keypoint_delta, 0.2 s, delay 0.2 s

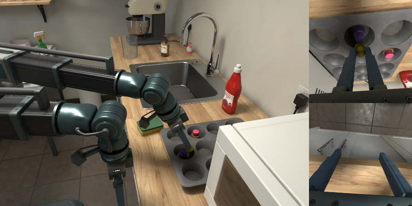R -93 509 347, 0 100 0, -23 0 97, 80. L 106 486 504, 42 90 11, -23 -1 97, 18. Camera 559, 0 55 84, 100 0 0

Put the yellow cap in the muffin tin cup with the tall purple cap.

R500500500500499500500499500 L492500499500501492497501504
